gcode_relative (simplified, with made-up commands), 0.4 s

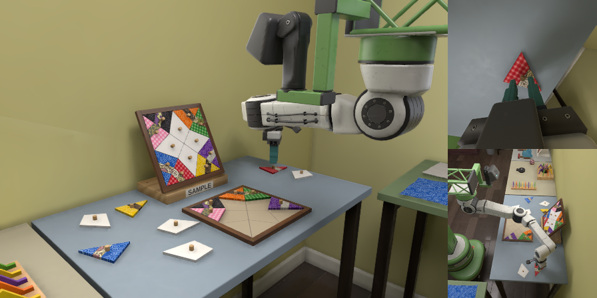R 858 -331 888, 0 0 -100, 50 -86 0, 24. Base. Camera 70 769 1290, 67 -69 -26, -72 -70 0

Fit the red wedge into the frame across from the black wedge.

G91 G1 X0.5 Y-1.3 Z-18.8
